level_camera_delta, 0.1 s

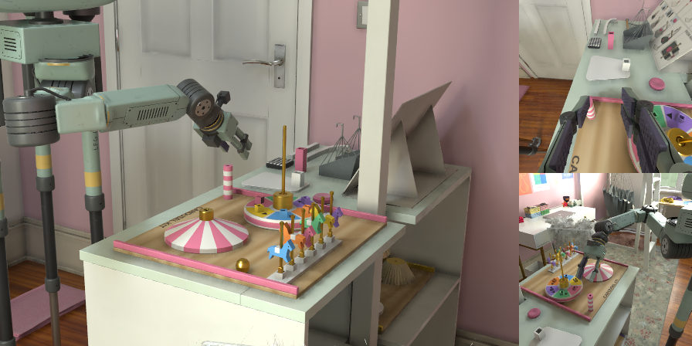R -55 446 1734, 34 61 71, 90 0 -43, 46. Base. Camera 1364, 0 28 96, 100 -1 0

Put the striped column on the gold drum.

R491505534500484500500 B500500500
